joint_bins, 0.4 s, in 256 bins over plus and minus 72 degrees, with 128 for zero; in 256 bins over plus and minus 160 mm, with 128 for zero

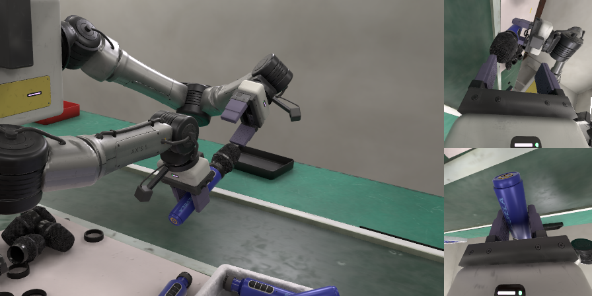R joints 77 12 -89 96 76 -66 2, 474 111 125, 6 40 -92, -99 12 -1, 36. L joints 41 48 -23 102 111 -92 -141, 486 255 244, -10 -80 -60, -1 -60 80, 72. Torso joints 279. Camera 985 -750 581, -44 84 -32, 87 48 7

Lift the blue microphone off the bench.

125 137 131 136 127 134 127 0 127 125 128 126 128 130 123 195 128
